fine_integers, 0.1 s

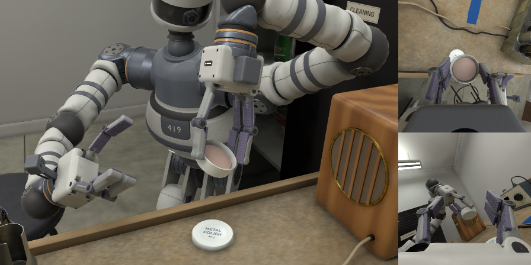R 504 165 1088, -9 78 62, 76 46 -46, 88. L 439 296 1091, 44 7 -90, 79 -51 34, 60. Camera 903 508 1378, -79 -42 -45, -47 88 0
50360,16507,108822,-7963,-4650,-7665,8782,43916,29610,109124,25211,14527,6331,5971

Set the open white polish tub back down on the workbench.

50352,16552,108835,-7948,-4659,-7661,8784,41960,31992,107142,25962,16225,7152,4997
